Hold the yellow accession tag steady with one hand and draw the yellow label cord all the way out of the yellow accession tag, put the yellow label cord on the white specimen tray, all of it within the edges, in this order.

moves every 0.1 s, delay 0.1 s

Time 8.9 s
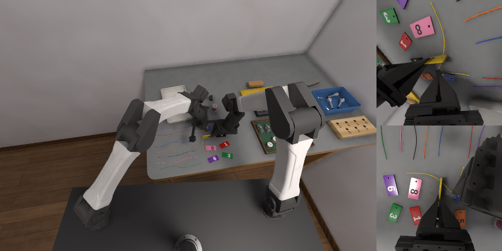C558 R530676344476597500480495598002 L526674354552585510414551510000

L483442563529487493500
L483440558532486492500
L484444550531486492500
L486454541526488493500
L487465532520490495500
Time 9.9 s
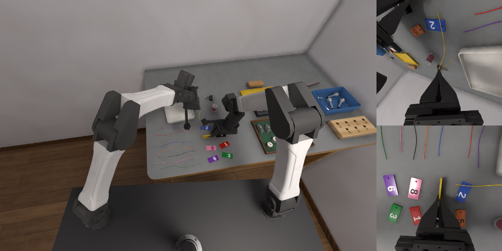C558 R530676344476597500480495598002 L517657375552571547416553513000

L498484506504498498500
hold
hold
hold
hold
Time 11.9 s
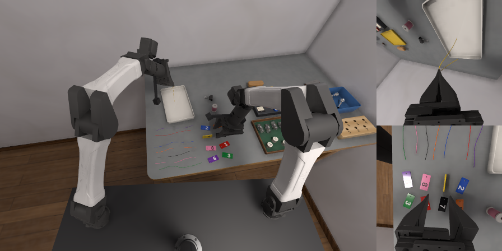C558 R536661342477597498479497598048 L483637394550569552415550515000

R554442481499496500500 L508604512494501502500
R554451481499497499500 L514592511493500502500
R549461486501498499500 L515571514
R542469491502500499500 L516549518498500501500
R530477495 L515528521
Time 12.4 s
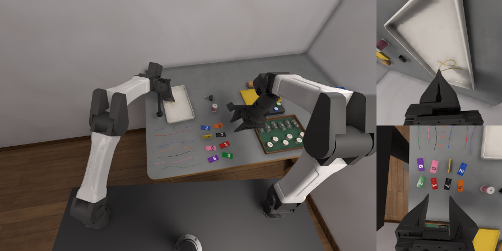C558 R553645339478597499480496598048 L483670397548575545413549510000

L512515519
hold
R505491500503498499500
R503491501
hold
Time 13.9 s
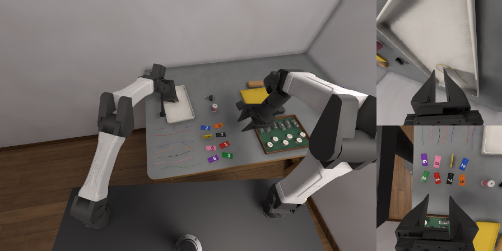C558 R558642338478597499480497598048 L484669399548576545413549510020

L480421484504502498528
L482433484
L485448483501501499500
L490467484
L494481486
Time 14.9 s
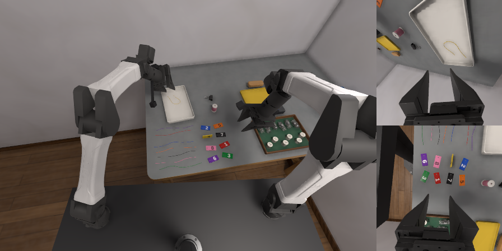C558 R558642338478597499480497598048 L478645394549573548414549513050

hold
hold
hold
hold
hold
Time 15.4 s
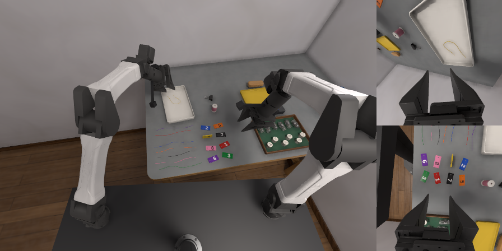C558 R558642338478597499480497598048 L478645394549573548414549513050

hold
hold
hold
hold
hold
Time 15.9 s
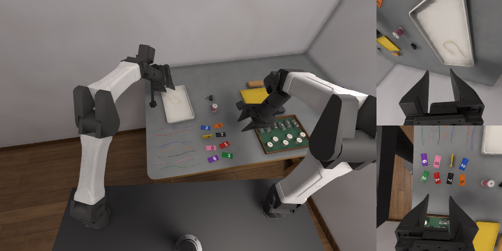C558 R558642338478597499480497598048 L478645394549573548414549513050

done
